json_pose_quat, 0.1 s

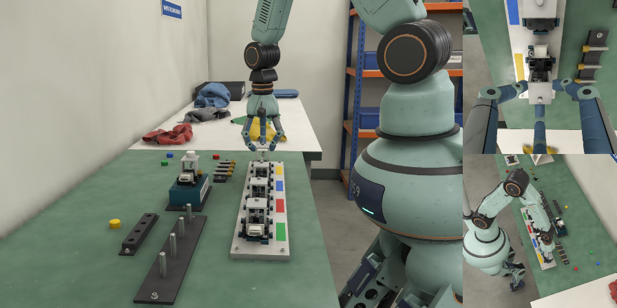R 221 -305 80, -2 -4 -100, 71 -70 1, 41, tips 0 -29 146, 26 14 146, -24 14 145. Base. Camera 471 773 364, -14 -95 -27, -99 15 -2
{"arm": {"position": [0.221, -0.305, 0.080], "rotation": [0.015, 0.922, 0.387, -0.017], "gripper": 0.041, "thumb": [0.000, -0.029, 0.146], "index": [0.026, 0.014, 0.146], "middle": [-0.024, 0.014, 0.145]}, "base": [0.000, 0.000, 0.000]}

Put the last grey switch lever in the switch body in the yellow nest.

{"arm": {"position": [0.221, -0.305, 0.075], "gripper": 0.027, "thumb": [0.000, -0.018, 0.143], "index": [0.013, 0.005, 0.141], "middle": [-0.015, 0.007, 0.141]}}
